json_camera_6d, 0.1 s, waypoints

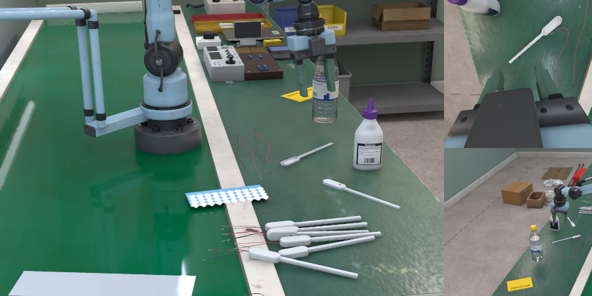R 212 -133 1635, 15 96 24, -96 20 -18, 54. Camera 621, -2 -93 -36
{"arm": {"position": [0.212, -0.133, 1.635], "rotation": [0.217, 0.200, -0.955, -0.964, 0.198, -0.177], "gripper": 0.054}}

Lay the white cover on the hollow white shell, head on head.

{"arm": {"position": [0.206, -0.077, 1.573], "rotation": [0.358, -0.011, -0.933, -0.902, 0.256, -0.349], "gripper": 0.042}}
